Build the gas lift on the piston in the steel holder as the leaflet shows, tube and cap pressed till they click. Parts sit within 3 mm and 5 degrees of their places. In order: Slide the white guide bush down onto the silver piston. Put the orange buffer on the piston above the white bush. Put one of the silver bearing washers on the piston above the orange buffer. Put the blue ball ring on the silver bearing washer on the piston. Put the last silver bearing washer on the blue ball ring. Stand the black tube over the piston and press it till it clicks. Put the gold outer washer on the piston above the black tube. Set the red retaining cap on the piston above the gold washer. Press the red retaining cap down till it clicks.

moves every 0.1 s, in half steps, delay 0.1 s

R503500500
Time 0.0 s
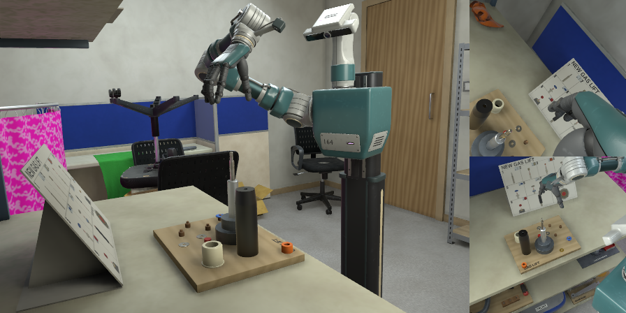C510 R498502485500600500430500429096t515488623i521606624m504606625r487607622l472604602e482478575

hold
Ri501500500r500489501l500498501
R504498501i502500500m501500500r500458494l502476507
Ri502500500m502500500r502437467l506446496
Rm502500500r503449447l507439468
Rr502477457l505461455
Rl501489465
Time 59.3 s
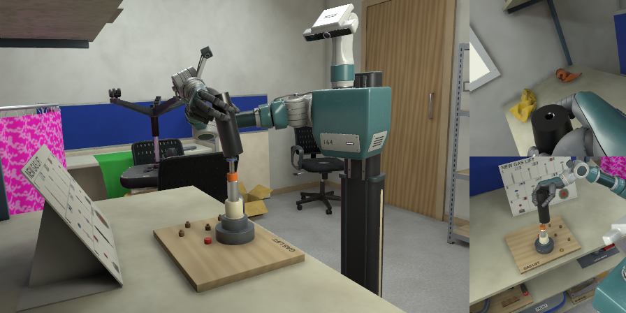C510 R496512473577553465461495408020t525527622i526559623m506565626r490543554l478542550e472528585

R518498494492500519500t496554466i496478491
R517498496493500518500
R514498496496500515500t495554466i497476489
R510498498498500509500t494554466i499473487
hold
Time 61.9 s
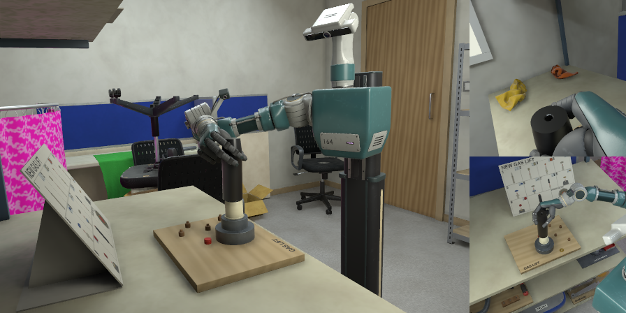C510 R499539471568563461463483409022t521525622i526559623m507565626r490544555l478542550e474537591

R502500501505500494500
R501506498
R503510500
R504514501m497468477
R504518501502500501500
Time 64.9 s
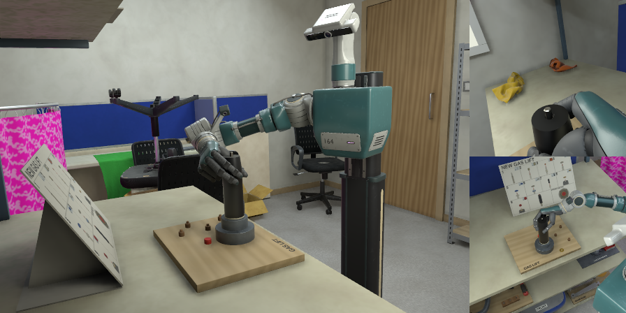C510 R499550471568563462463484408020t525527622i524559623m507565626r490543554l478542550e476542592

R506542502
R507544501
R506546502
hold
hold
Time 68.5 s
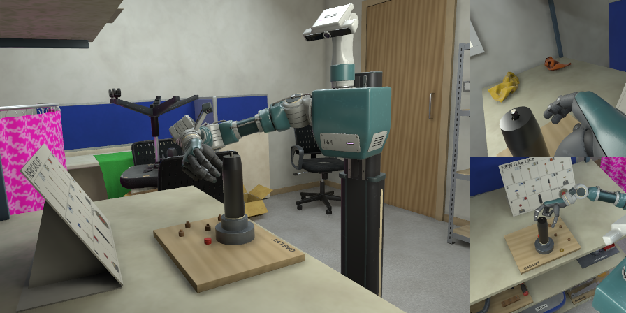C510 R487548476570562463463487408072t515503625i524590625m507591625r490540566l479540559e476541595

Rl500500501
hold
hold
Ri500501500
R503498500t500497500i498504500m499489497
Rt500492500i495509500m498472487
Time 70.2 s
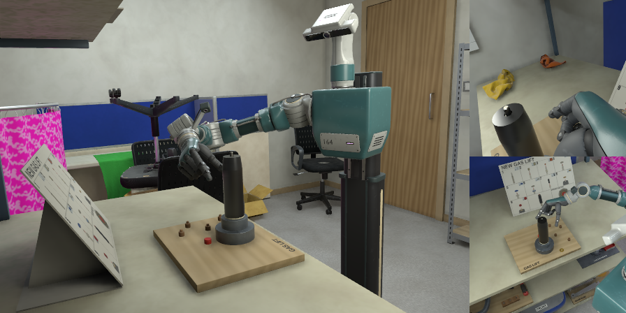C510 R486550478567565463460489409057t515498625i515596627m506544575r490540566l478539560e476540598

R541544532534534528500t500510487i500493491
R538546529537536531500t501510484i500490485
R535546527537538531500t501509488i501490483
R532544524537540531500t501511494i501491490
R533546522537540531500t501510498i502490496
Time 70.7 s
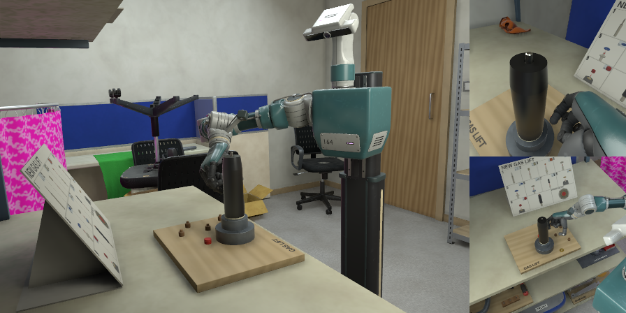C510 R494564487536588471435502424031t516515608i515579612m506544575r490540566l478539560e476534601

R533550522537538531500t500504499i501491499
R532552521534534528500
R527552517529530524500t500499500i500498500e499522413
R520546514523522519500e502520434
R514534509517514511500t500501500e505516457
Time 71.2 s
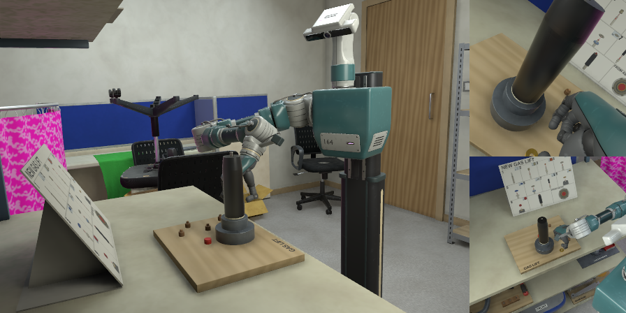C510 R500578494505600492413500451019t516523606i517569608m506544575r490540566l478539560e474539579

R507522504509508505500i500497499m500500499e504510477
R504510501t501508498i502491497m501500497r500500498l501500498
R504502501502500501500t500502500i500498499m501500500r500500501l501500500
Ri499503501m500500501r500500501
Ri499505502r500500501l500500501
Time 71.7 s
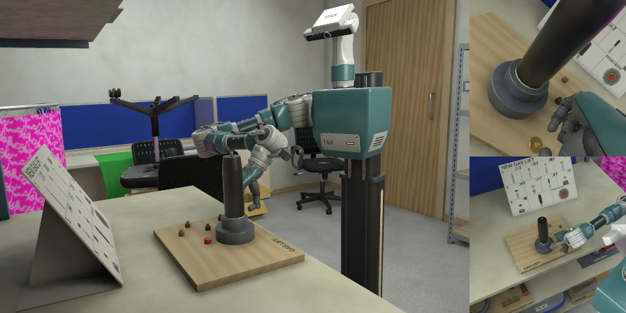C510 R502583496499600499410499457011t517528605i518563606m506544573r490540565l479539559e475541572

R501510498
R498530499
R497538500
R500534500
R503524500
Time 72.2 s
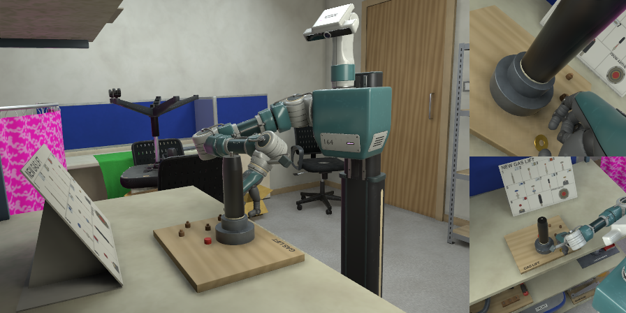C510 R501588496499600500410499457015t517526606i517568608m506544574r490540566l479539560e475544573

R503516500
R503508500
hold
Rt501500500
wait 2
Rt500505501i500496501
hold
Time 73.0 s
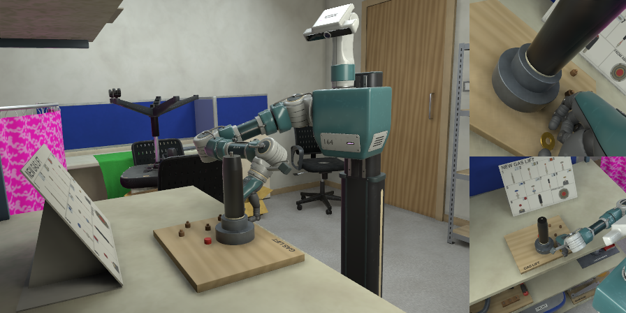C510 R501592495499600499410498457015t517526606i517568607m506544574r490540566l479539560e476546574

Ri500495500
Ri501495500
Ri501495500
Rt501502500i501495500
Rt501499499i500499499
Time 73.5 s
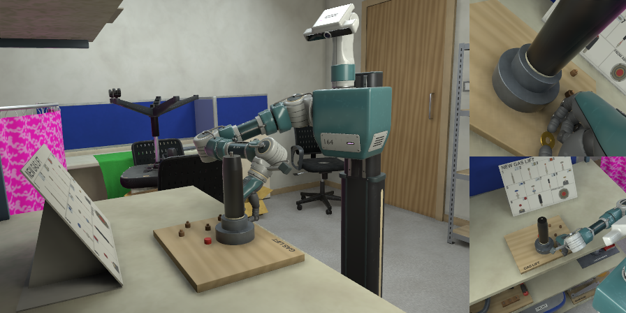C510 R501591495499600499410498457009t517530607i518563608m506544574r490540566l479539560e476545574

Rt500502498i500497498m500500498r500500498l500500498
Rt501503498i501496498m500500497r500500497
Rm500500497r500500497l501500497
Rm500500497r500500497
Ri500496499m500500497r500500497l501501497
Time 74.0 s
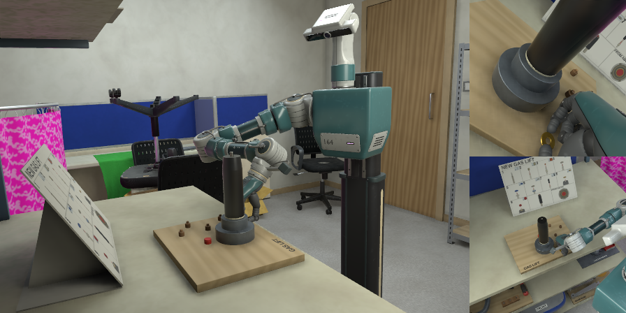C510 R501592496499600499410498457007t518531606i518562607m506544571r490540564l479539558e476546574

Rm500500497r500500497
R503496500
R504484501t500502499m500500497r500501498l500500498
R503464503500494500500
R505444507500486500500e489466517
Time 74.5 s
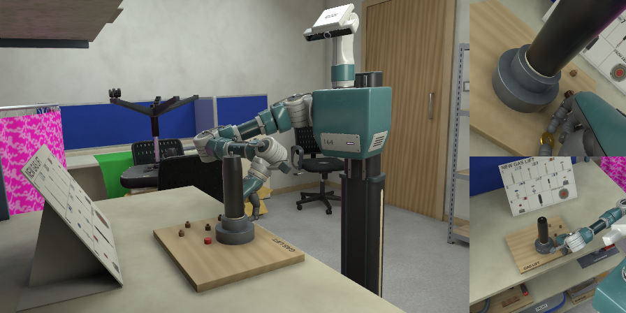C510 R501590496499600500410499457007t518531606i518562608m506544567r490540560l479540554e476545574

R504424511500476500500t499502499i501495498m500501498r500501498l500501499e487448525
R504406511500466500500
R504396508500456500500
R505392504500450500500
R503392497500446500500
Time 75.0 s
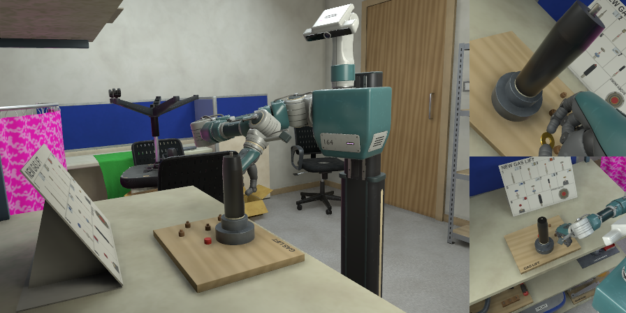C510 R501569498499600499424499435007t517531606i518562608m506545564r490542558l479541553e472532581

R499392492500444500500
R498396480500444500500
R496400468500444500500e498460496
R491418448500448500500
R487442432498454499500
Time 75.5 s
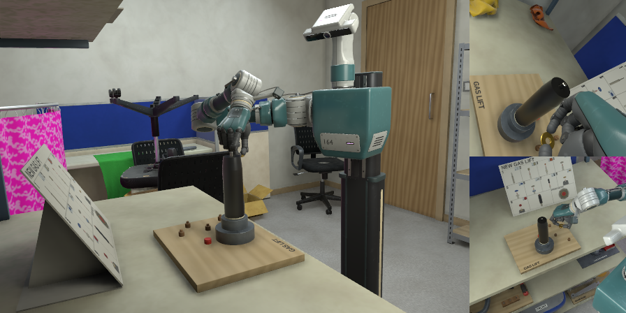C510 R501541494499600499466499406007t517531606i518562608m506545564r490542558l479541553e472520586

R485470425500462500500
R485492428500470500500
R490504440499480502500
R493508458499488502500
R497506479
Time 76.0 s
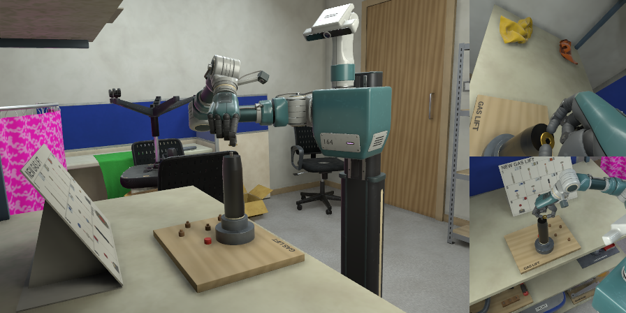C510 R496533475500600499498499400007t517531606i518562608m506545564r490542558l479541553e472518571

R501502493
hold
hold
hold
R503500503
R503504505
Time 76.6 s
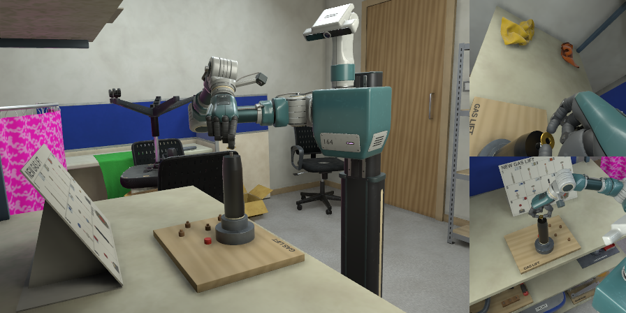C510 R496534473500600499501499400007t517531606i518562608m506545564r490542558l479541553e472519569

R505506504
R503508503
R504510501
R503510500
R503510500
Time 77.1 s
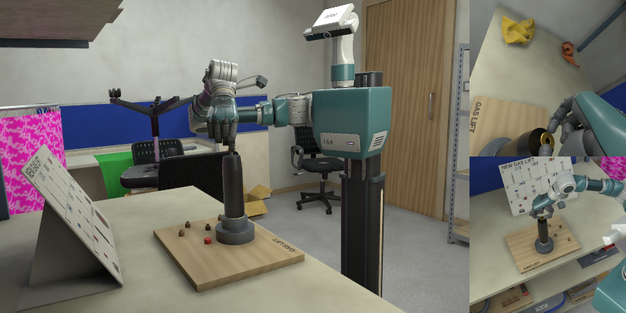C510 R496535473500600499500499400007t517531606i518562608m506545564r490542558l479541553e472520570

R503510500
R504510501
R504508501
hold
R503500500500498500500
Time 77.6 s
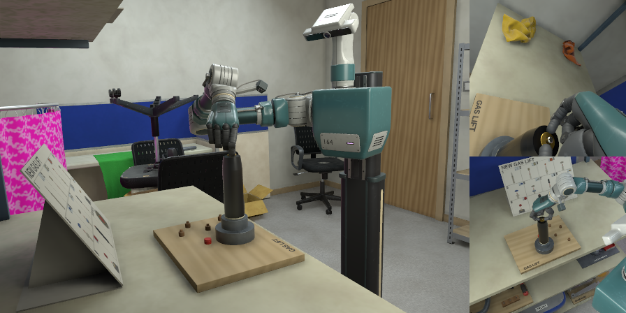C510 R496538473500600499500499400007t517531606i518562608m506545564r490542558l479541553e472521570

hold
hold
Rt499501499r499501500
R503500500t500501500i501498499r500501500
Rt500499500i500501500r500499500
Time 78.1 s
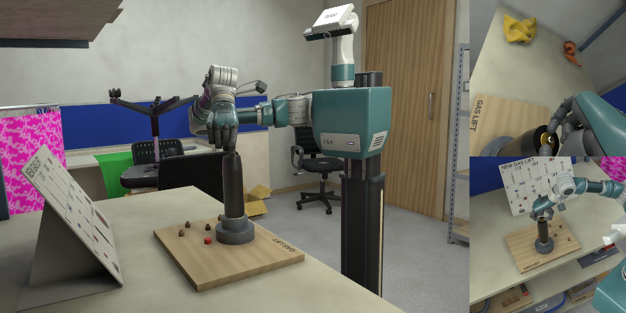C510 R496538473500600499501499400007t517531606i518562608m506545564r490542558l479541553e472522570

Rr500499500
R503486500t500498500i499502500
R497474497t500495500i499505500m500499503r500500502l500500502
R479476488500498500500t500496500m500499505r500498503l500498503
R458492478500496500500m500500506r500499506l500498503
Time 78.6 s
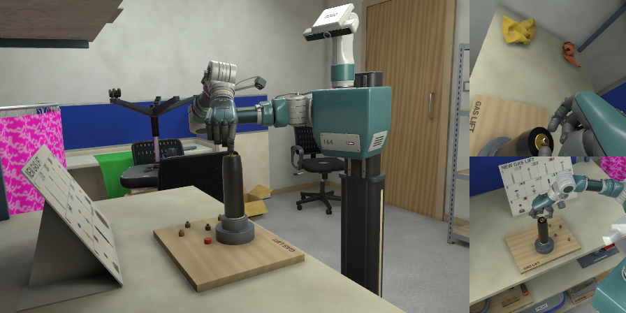C510 R495535473500600499502499400013t517527606i517566608m506544566r490541559l478541554e472521570

R445522472500492500500m500500506l500500502e501506493
R441550471500490500500m500500505l500500502e502522491
R448572475502488501500r500500502e503536490
R458586478500486503500r500500502l500500502e504542495
R470594486499486502500e504544498
